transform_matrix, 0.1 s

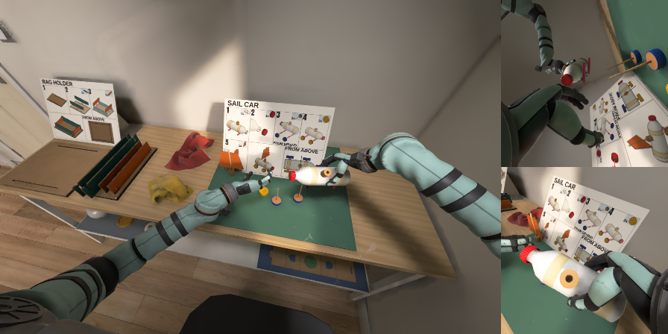R 525 -129 188, -27 44 -86, 95 24 -18, 46, tips 12 11 104, 20 70 106, 4 69 106. L 530 76 154, 96 -18 -22, 9 93 -37, 55, tips 12 -6 104, 20 -73 105, 5 -73 105. Base. Head 11 42. Camera 126 16 642, 65 15 -74, 20 -98 -2
right matrix: -0.128 0.954 -0.270 0.525 0.865 0.241 0.440 -0.129 0.485 -0.177 -0.857 0.188; gripper: 0.046; thumb: 0.012 0.011 0.104; index: 0.020 0.070 0.106; middle: 0.004 0.069 0.106
left matrix: -0.269 0.086 0.959 0.530 -0.335 0.926 -0.176 0.076 -0.903 -0.369 -0.220 0.154; gripper: 0.055; thumb: 0.012 -0.006 0.104; index: 0.020 -0.073 0.105; middle: 0.005 -0.073 0.105
base: 0.000 0.000 0.000
head: 0.198 0.739

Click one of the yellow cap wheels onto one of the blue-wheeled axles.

right matrix: -0.128 0.954 -0.270 0.525 0.865 0.240 0.440 -0.129 0.485 -0.177 -0.856 0.188; gripper: 0.031; thumb: 0.015 0.048 0.092; index: 0.018 0.050 0.102; middle: 0.004 0.051 0.101
left matrix: -0.382 -0.153 0.912 0.537 -0.478 0.877 -0.053 0.087 -0.791 -0.456 -0.408 0.143; gripper: 0.054; thumb: 0.013 -0.006 0.104; index: 0.020 -0.073 0.106; middle: 0.005 -0.073 0.106
